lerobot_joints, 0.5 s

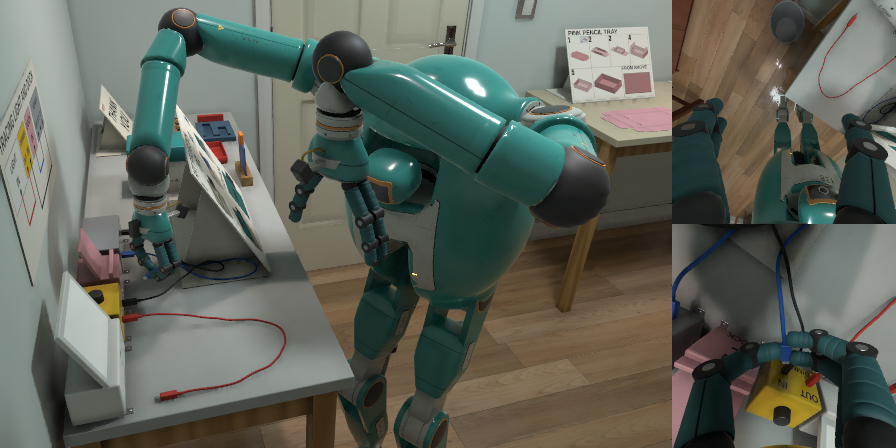R joints 107 71 -123 102 99 -50 -50, 458 -330 68, 5 -4 -100, -7 100 -4, 5, tips 0 -11 129, 12 10 130, -12 13 131. L joints 99 49 -53 98 -77 110 -16, 426 104 335, 0 0 -100, 0 -100 0, 126, tips 0 75 145, 12 -74 147, -12 -74 147. Torso joints 482. Base. Camera 963 552 757, -66 -55 -51, -66 75 4
{"right_j1.pos": 106.9, "right_j2.pos": 70.9, "right_j3.pos": -123.4, "right_j4.pos": 102.2, "right_j5.pos": 99.2, "right_j6.pos": -50.5, "right_j7.pos": -49.6, "right_grip.pos": 4, "right_thumb_x.pos": 0.0, "right_thumb_y.pos": -10.7, "right_thumb_z.pos": 128.9, "right_index_x.pos": 11.5, "right_index_y.pos": 9.9, "right_index_z.pos": 129.9, "right_middle_x.pos": -11.5, "right_middle_y.pos": 12.5, "right_middle_z.pos": 130.9, "left_j1.pos": 99.1, "left_j2.pos": 49.4, "left_j3.pos": -53.2, "left_j4.pos": 98.1, "left_j5.pos": -77.1, "left_j6.pos": 110.3, "left_j7.pos": -16.1, "left_grip.pos": 100, "left_thumb_x.pos": 0.0, "left_thumb_y.pos": 75.1, "left_thumb_z.pos": 145.4, "left_index_x.pos": 11.5, "left_index_y.pos": -74.1, "left_index_z.pos": 146.5, "left_middle_x.pos": -11.5, "left_middle_y.pos": -74.1, "left_middle_z.pos": 146.5, "t1.pos": 481.7, "forward.pos": 0.0, "left.pos": 0.0, "turn_left.pos": 0.0}

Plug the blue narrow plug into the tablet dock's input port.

{"right_j1.pos": 102.6, "right_j2.pos": 74.9, "right_j3.pos": -122.5, "right_j4.pos": 101.0, "right_j5.pos": 95.6, "right_j6.pos": -49.9, "right_j7.pos": -22.3, "right_grip.pos": 0, "right_thumb_x.pos": 0.0, "right_thumb_y.pos": -1.9, "right_thumb_z.pos": 124.0, "right_index_x.pos": 11.5, "right_index_y.pos": 3.6, "right_index_z.pos": 126.4, "right_middle_x.pos": -11.5, "right_middle_y.pos": 3.5, "right_middle_z.pos": 126.5, "left_j1.pos": 99.1, "left_j2.pos": 49.4, "left_j3.pos": -53.3, "left_j4.pos": 98.0, "left_j5.pos": -77.2, "left_j6.pos": 110.3, "left_j7.pos": -16.2, "left_grip.pos": 100, "left_thumb_x.pos": 0.0, "left_thumb_y.pos": 75.1, "left_thumb_z.pos": 145.4, "left_index_x.pos": 11.5, "left_index_y.pos": -74.1, "left_index_z.pos": 146.5, "left_middle_x.pos": -11.5, "left_middle_y.pos": -74.1, "left_middle_z.pos": 146.5, "t1.pos": 481.3, "forward.pos": 0.1, "left.pos": -0.1, "turn_left.pos": 0.0}
